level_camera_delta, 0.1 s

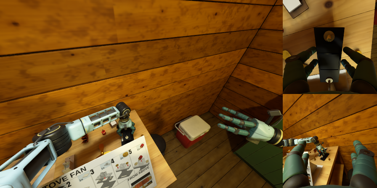R 353 343 275, -76 7 65, 62 37 69, 112, tips 19 -66 131, 19 66 131, -19 66 131, -19 -66 131. L -104 640 385, 0 100 -1, 98 0 20, 63, tips 19 40 131, 19 -40 131, -19 -40 131, -19 38 131. Base. Camera 713, 0 62 78, 100 0 0

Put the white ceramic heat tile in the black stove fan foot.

R500500500500500500500 L500499500500500500504t500502500i500498501m500498501r500503501 B500500500
